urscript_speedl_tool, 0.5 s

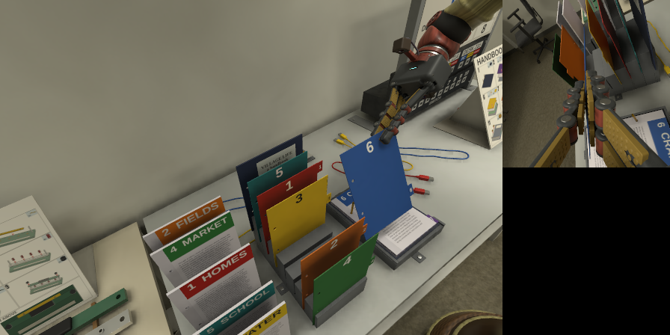R 231 340 448, -62 50 -61, -43 44 79, 0. Base. Camera 630, -10 65 75, 99 15 0

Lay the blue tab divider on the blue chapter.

speedl(in_tool([-0.066, 0.079, -0.013, 0.32, -0.05, 0.62]), a=5)
rq_move(255)
set_base([0.000, 0.000, 0.000])
